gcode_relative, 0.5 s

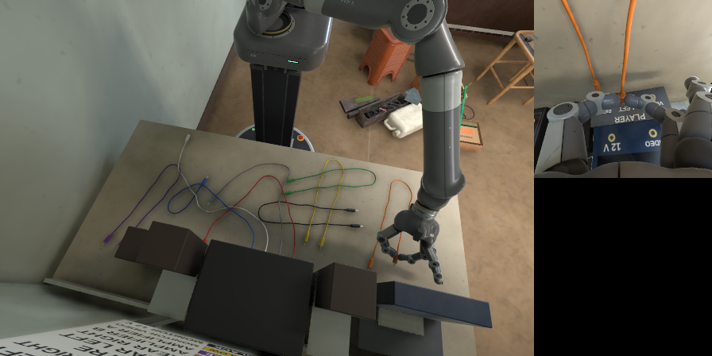R 618 531 58, 58 -3 -81, 23 96 13, 5, tips 0 -17 158, 30 106 170, 0 11 161, -30 113 166. Base. Camera 817 158 863, -42 -10 -90, -22 98 0

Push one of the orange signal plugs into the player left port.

G91 G1 X-10.4 Y-9.3 Z-7.2 A4.2 B-0.6 C12.4 S0.0
M100 (thumb) 0.0 3.2 -1.9
M100 (index) 0.0 -6.2 3.2
M100 (middle) 0.0 -3.0 -1.9
M100 (ring) 0.0 -11.6 7.0
